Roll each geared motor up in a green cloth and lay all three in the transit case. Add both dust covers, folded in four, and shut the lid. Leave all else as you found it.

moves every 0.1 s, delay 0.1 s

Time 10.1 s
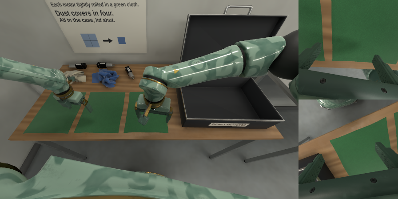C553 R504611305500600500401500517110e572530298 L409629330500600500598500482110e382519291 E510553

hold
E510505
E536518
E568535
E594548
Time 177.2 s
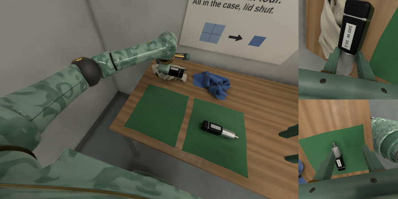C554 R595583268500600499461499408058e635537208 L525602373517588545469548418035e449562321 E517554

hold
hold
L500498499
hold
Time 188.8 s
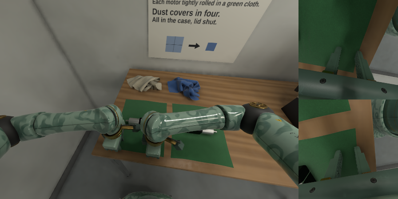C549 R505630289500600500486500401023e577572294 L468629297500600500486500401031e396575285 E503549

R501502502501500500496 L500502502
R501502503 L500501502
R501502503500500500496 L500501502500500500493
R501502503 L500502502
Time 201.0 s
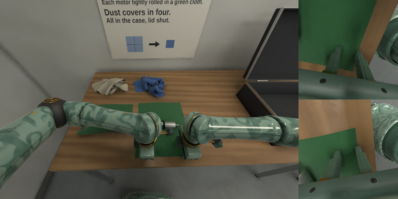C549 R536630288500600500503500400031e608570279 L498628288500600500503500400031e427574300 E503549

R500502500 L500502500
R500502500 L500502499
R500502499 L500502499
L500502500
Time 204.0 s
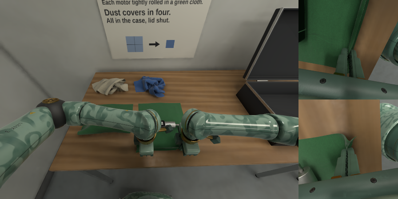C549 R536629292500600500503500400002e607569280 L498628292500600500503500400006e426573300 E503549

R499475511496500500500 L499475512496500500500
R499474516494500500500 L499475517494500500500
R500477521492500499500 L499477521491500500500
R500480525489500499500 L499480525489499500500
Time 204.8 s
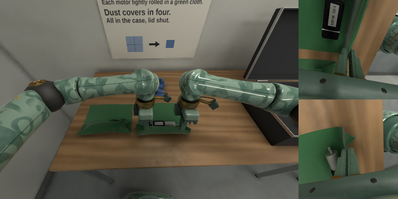C549 R535612308500597477503477403002e601555290 L497611309500597476503476403006e426560305 E503549

R499505525486500500500 L499505526486500500500
R500510522486500500500 L499510522486500500500
R500513519487500499500 L499513518488500500500
R500514514490500499500 L499515513490500500500
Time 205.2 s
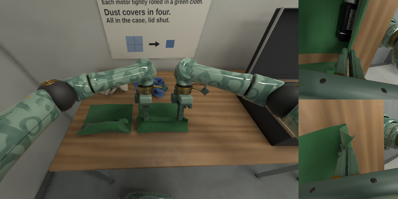C549 R535614319501590456503456410002e589555296 L497613320501590456503456410006e435561306 E503549

R500515509493500499500 L499515509492500500500
R500512506496500499500 L499512506
R500509505 L499509504
R500506502 L499505503
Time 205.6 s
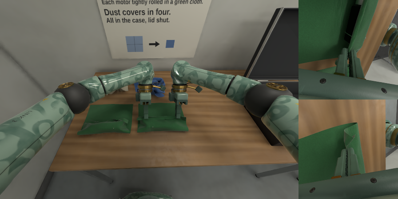C549 R535620324502584445502445416002e578558298 L496619324501583445502445417006e444563305 E503549

R501504501 L500504502
L500502500500500500500
R500500500500500500500
hold
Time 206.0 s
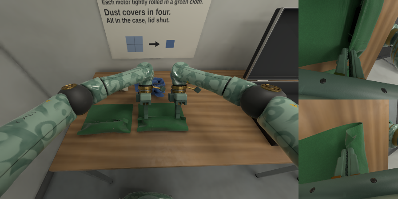C549 R535622325502584445502445416002e577559299 L497620325501583445502445417006e445564305 E503549

hold
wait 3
R501500499
hold
hold
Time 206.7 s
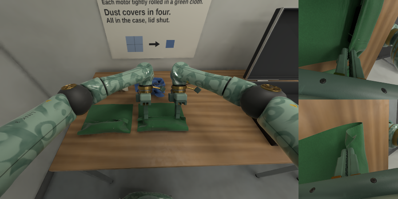C549 R535622325502584445502445416002e577559299 L497620325501583445502445417006e445564305 E503549

R501499500
hold
R500499500500500500510 L500500501501500500510
R500500501501500500507 L500500501501500500503
R500500501501500500504 L500500501501500500500
R500499501501500500500 L500500501502500500506
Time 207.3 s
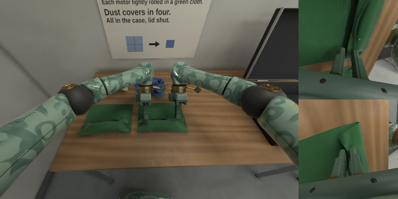C549 R535622325502584446502446416008e577559298 L497621326501584446502446416008e445564305 E503549

R499497503503500500504 L500498503503500500511
R499495506505500500500 L500495505505500500500
R500493507507500500504 L500493507507500500503
R500492507508500501500 L499493508508500500500
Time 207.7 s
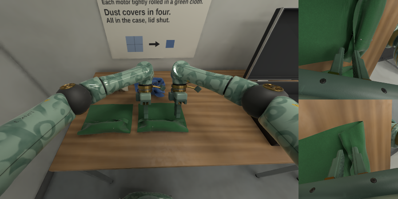C549 R535621327502586449502449414018e578558298 L497620327501586449502449414019e444563305 E503549

R500490505510500501504 L500490506510500501505
R500487501513500500500 L500486501513500501500
R500483497515500500504 L500483497516500500504
R499481496516500501500 L500482496517500500500
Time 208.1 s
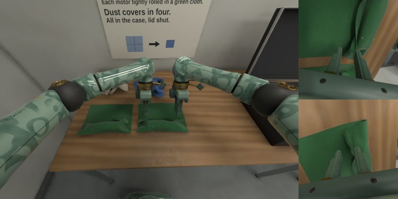C549 R535617329501593463502463407026e584556297 L496616330500593463503463407027e438561306 E503549

R499485497513500501500 L500485497513500500500
R500493498
R500499499501500500500
R500500500 L500500500
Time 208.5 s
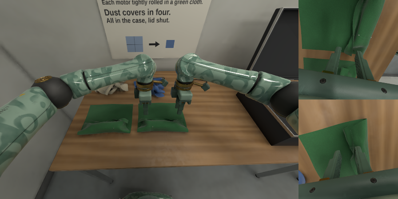C549 R535611328500598480503480402030e592553295 L496610329501598481503481402031e431558307 E503549

hold
B501502502
B505509508
B510519515
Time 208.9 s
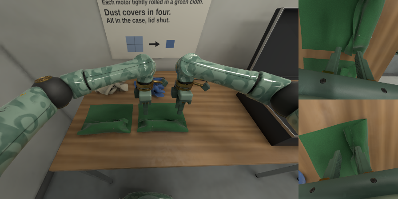C549 R535611328500598480503480402030e592553295 L496610329501598481503480402031e431558307 E503549

B514526521
B515527523
B513524521
B508516514
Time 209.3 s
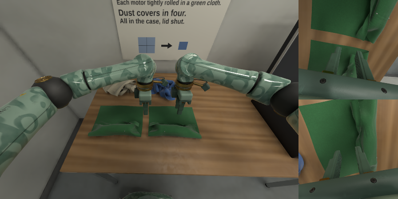C549 R535611328500598480503480402030e593553294 L497610329501598480503480402031e432558306 E503549

hold
hold
hold
hold
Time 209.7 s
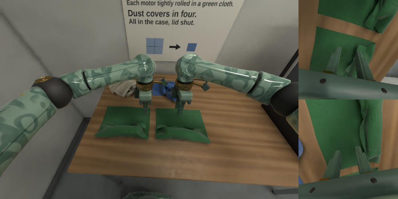C549 R535611328500598480503480402030e592553295 L496610329501598480503480402031e431558307 E503549

hold
hold
hold
E499502
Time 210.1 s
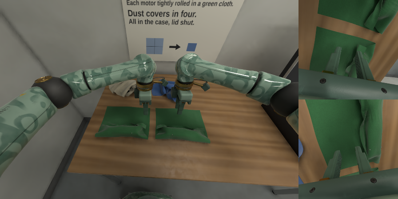C549 R535611328500598480503480402030e592553295 L496610329501598480503480402031e431558307 E503549

E493508
E487513
E488512
hold
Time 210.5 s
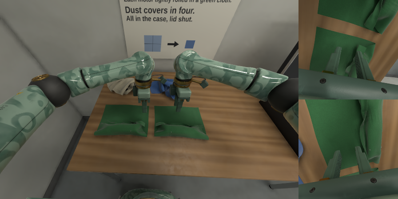C550 R533611329501598480505480402030e591553297 L494610329501598480505480402031e430557305 E502550

hold
hold
hold
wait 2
R505500487507501500508 L483500488506502500508
